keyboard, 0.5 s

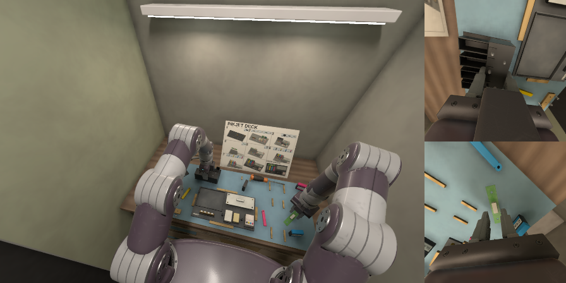R 401 772 292, 0 100 -1, 56 0 -83, 26. L -33 768 509, 0 100 0, -28 0 -96, 42. Base. Camera 842, 0 70 71, 100 0 0

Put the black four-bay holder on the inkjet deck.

L> d5 r11 s16 q30 x10
